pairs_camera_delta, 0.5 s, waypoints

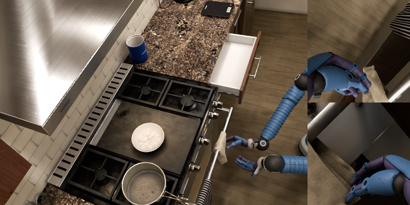R 458 294 1839, -86 48 -17, -48 -65 59, 17, tips 15 26 144, 23 58 142, 6 58 142, -10 59 137. L 465 319 1588, -69 -23 68, -43 -62 -65, 0, tips 14 -42 142, 25 -47 144, 5 -49 144, -10 -46 138. Camera 2310, -17 -59 -79

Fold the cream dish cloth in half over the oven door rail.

R: position x=-3 y=+5 z=-3 rotation rx=+0.1 ry=+0.1 rz=+0.0 grip=-1 thumb thumb_x=+0 thumb_y=+1 thumb_z=+0 index index_x=+0 index_y=+0 index_z=+0 middle middle_x=+0 middle_y=-2 middle_z=+0 ring ring_x=+0 ring_y=-2 ring_z=+0 | L: position x=+0 y=+0 z=+0 rotation rx=-0.1 ry=+0.0 rz=+0.0 thumb thumb_x=-1 thumb_y=+5 thumb_z=-1 index index_x=-1 index_y=+1 index_z=-1 middle middle_x=-1 middle_y=+1 middle_z=+0 ring ring_x=+0 ring_y=+0 ring_z=+0
